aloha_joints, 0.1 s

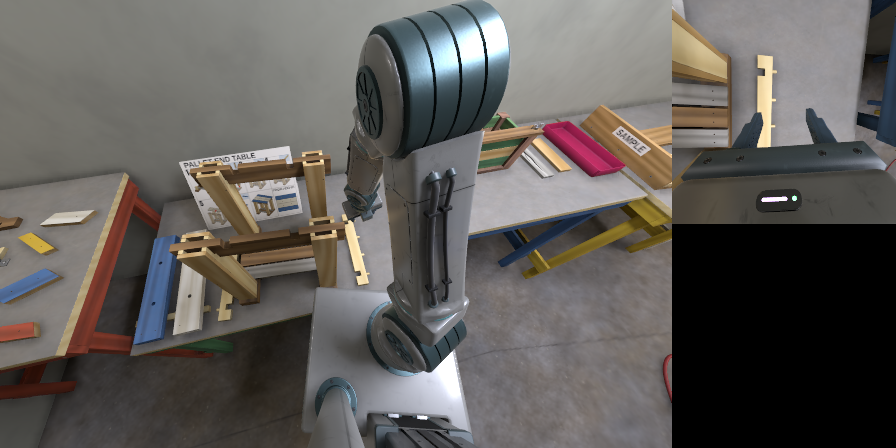R joints -38 20 -20 141 -40 8 -143, 425 87 194, 30 -10 -95, 35 -91 21, 62. Torso joints 482. Base. Camera -8 154 819, 53 3 -85, 5 -100 0
[-0.669, 0.345, -0.348, 2.454, -0.701, 0.138, -2.492, 0.56, 0.482, 0.000, 0.000, 0.000]

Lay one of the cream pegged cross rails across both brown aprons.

[-0.524, 0.503, -0.218, 2.440, -0.633, 0.016, -2.479, 0.56, 0.482, 0.000, 0.000, 0.000]
